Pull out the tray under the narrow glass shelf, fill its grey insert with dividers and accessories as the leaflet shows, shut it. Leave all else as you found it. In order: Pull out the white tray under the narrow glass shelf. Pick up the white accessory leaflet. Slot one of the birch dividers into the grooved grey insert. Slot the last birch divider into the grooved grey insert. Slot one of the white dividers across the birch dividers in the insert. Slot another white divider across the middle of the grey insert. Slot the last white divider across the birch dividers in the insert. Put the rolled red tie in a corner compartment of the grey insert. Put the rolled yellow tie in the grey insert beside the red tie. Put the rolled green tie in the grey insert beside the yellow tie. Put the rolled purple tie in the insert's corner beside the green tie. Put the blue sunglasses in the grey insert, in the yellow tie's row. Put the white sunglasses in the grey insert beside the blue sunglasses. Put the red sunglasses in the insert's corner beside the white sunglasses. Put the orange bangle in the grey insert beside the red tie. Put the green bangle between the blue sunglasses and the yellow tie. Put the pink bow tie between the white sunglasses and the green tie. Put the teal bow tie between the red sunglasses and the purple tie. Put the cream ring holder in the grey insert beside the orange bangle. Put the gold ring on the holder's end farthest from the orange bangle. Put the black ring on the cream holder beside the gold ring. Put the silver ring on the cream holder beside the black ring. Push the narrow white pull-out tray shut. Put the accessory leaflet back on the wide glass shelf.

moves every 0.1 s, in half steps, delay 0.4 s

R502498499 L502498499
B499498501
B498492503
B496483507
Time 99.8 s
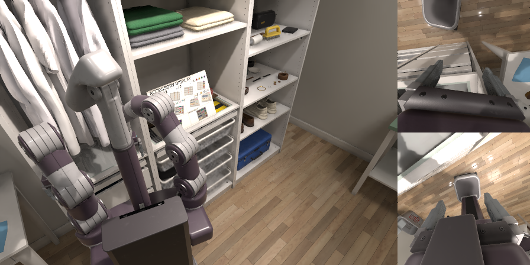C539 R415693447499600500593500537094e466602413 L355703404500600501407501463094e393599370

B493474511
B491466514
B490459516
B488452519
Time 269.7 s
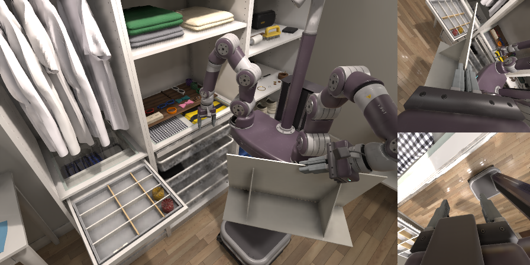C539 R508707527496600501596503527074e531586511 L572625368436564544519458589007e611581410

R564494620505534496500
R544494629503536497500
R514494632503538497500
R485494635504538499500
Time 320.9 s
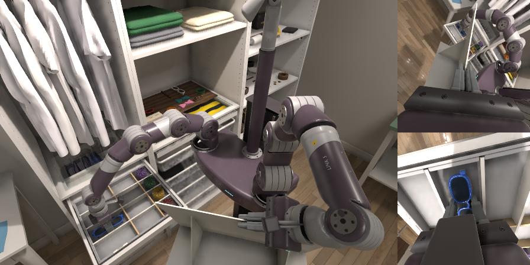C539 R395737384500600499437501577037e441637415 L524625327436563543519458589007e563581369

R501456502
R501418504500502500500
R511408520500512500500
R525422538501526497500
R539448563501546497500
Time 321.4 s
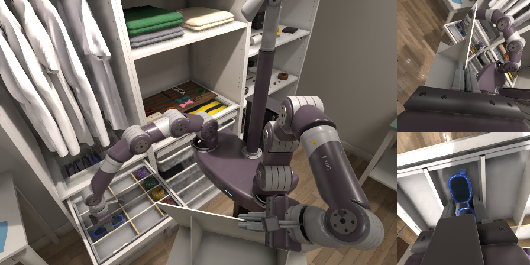C539 R395734384500600499437501577043e441635416 L524625327436564543519458589007e563581369

R552474584501562497500
R558486595501570497500
R560488596502572499500
R560490594502572499500
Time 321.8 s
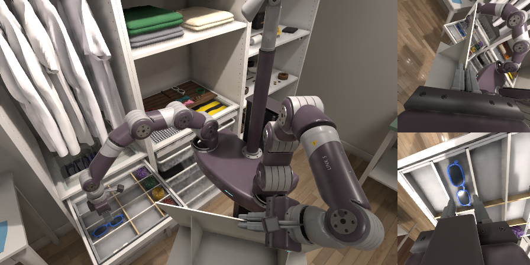C539 R398719389500600499448501585043e444623419 L524625327436563543519458589007e563581369

R560488596501572497500
R560488596503572497500
R560490596503572497500
R560490594501572497500
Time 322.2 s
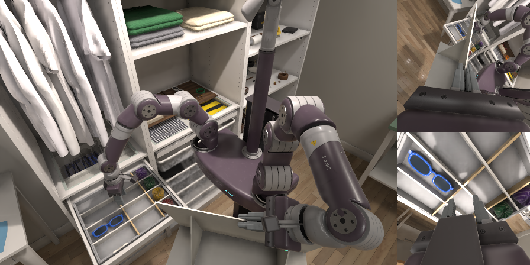C539 R412716411500600498503502600043e452606432 L524625327436564543519458589007e563581369

R560488594502572499500
R559488592504572499500
R559490592503572497500
R557490591501572497500
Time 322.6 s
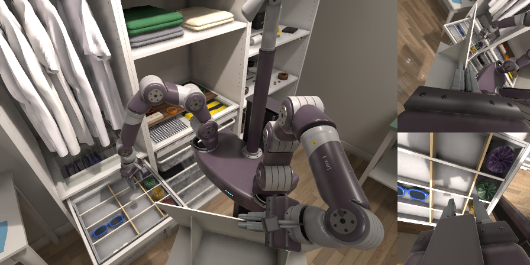C539 R424714431500600498553501585043e459598443 L524625327436564543519458589007e563581369

R555490592502572499516
R555490594504572499500
R559490599503572497500
R558490601503570497500
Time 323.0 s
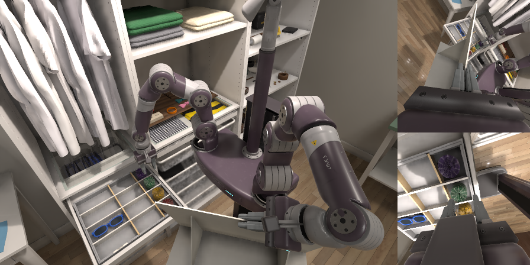C539 R435712448500600499586500552043e465594451 L524625327436563543519458589007e563581369

R558490601504572499500
R555490600504572499500
R551490599503572497500
R543490600503572497500
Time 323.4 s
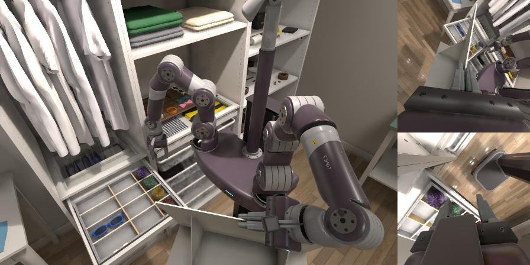C539 R446710468500600498600500501059e473590462 L524625327436564543519458589007e563581369

R535490602503572497500
R525492605503570497500
R517494606503570497500
R506494603505572496500
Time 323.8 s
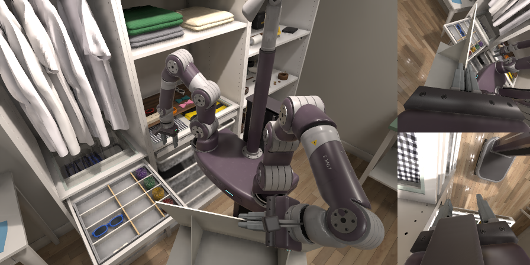C539 R458708492500600498583499445059e481588475 L524625327436563543519458589007e563581369

R498494599505572496500
R492496599504572499500
R486496601504572499500
R477496604504572499500
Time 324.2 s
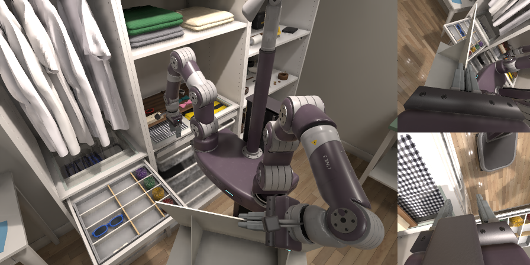C539 R462707511500600498550499414059e483589483 L524625327436564543519458589007e563581369

R471498606502570499500
R471498606502570499500
R471498606504572499500
R469498605504572499500
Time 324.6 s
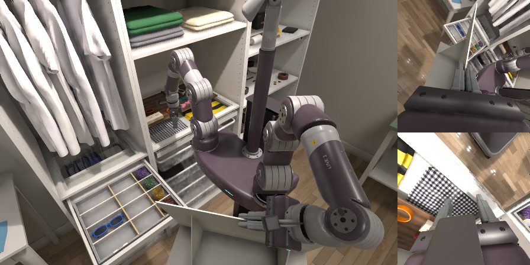C539 R459706533500600499499499400059e481594494 L524625327436564543519458589007e563581369

R470498596504566499500
R482498561503542501500
R494498521503516501500
hold
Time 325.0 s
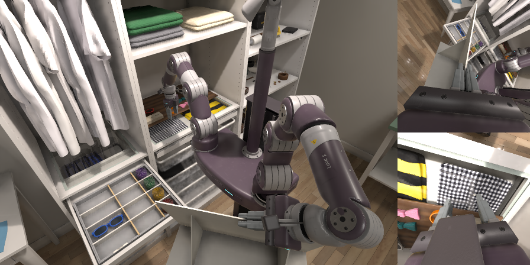C539 R453705555501600499449499414059e477602507 L524625327436564543519458589007e563581369

hold
hold
hold
hold
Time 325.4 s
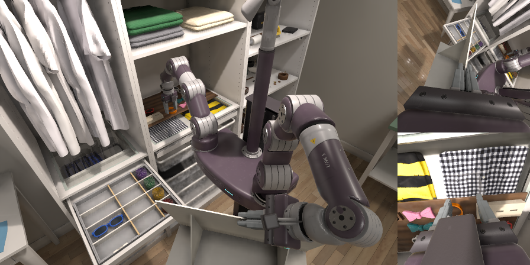C539 R450705566501600499429500429059e475610514 L524625328436564543519458589007e563581369

R499500498
hold
hold
hold
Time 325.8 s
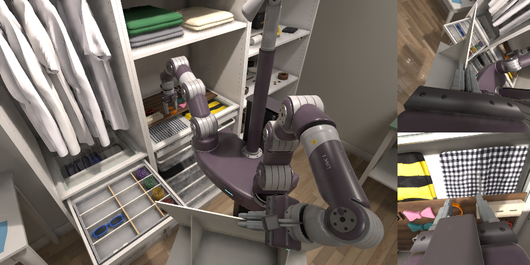C539 R450705566500600500429500429059e475610514 L524625327436564543519458589007e563581369

B498498500
B493493500
B485486500
B476479500
B469472499
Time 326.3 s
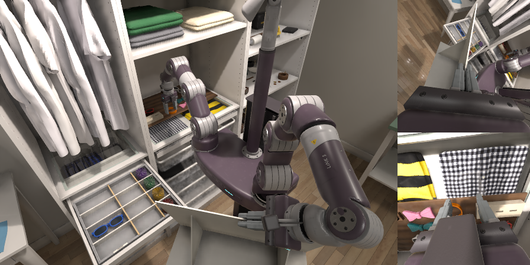C539 R450705566501600500429500429059e475610515 L524625327436564543519458589007e563581369

B463465499
B457460499
B453457500
B452456500
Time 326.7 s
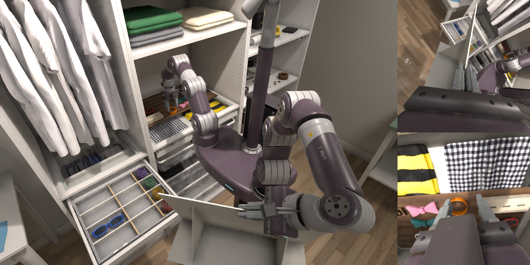C539 R451705575501600500429501429059e476610522 L525626336436563544519458589007e564581377

R502498499 B451455499
B451455499
B453457499
B457460499
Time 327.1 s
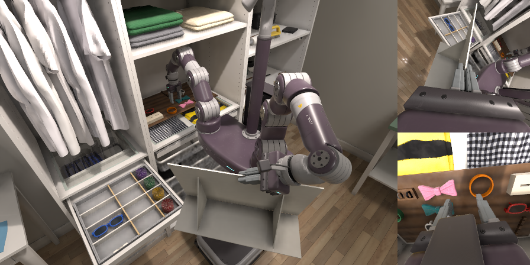C539 R455705601501600500429500429059e479610546 L529625363436564543519458589007e567581401

B462464499
B467470500
B474476500
B482483500
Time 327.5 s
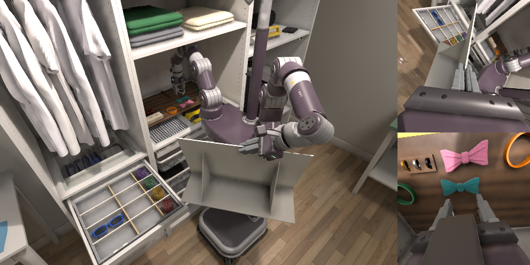C539 R460706633500600500429500430059e485610581 L533625395436564543519458589007e572581435

B490491500
hold
hold
hold
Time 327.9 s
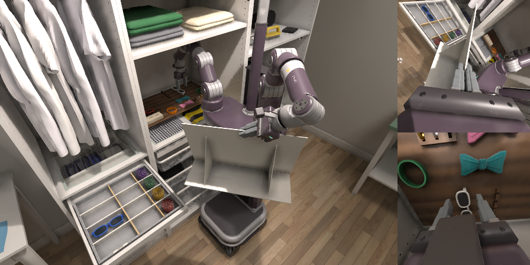C539 R462706648500600500429500430059e487610594 L535625409436564544519458589007e574581448

hold
hold
hold
hold
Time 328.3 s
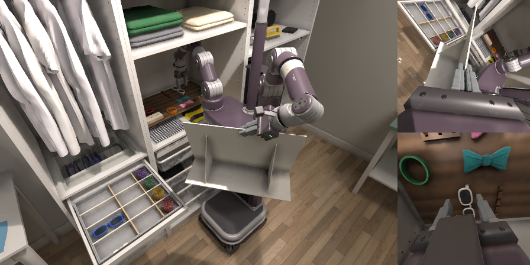C539 R462705649500600500429500430059e487609597 L535625410436563544519458589007e574581451

hold
hold
hold
hold
